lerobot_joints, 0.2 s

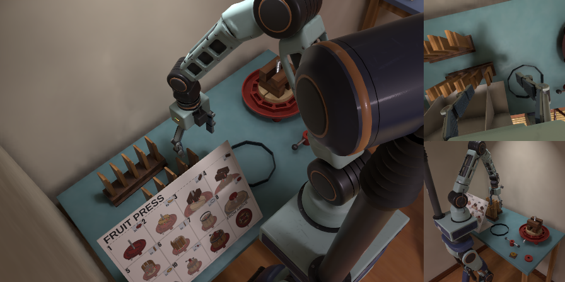R joints 7 28 21 118 -17 37 21, 447 82 959, 0 0 -100, 7 -100 0, 110. Torso joints 423. Base. Camera -132 437 1919, 47 -33 -82, -66 -75 -7
{"j1.pos": 6.8, "j2.pos": 28.3, "j3.pos": 21.3, "j4.pos": 117.6, "j5.pos": -16.8, "j6.pos": 36.7, "j7.pos": 21.5, "grip.pos": 80, "t1.pos": 423.4, "forward.pos": 0.0, "left.pos": 0.0, "turn_left.pos": 0.0}

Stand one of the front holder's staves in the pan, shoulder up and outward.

{"j1.pos": 4.6, "j2.pos": 29.2, "j3.pos": 21.9, "j4.pos": 117.1, "j5.pos": -17.2, "j6.pos": 36.4, "j7.pos": 24.5, "grip.pos": 80, "t1.pos": 423.7, "forward.pos": -0.1, "left.pos": -0.1, "turn_left.pos": 0.0}
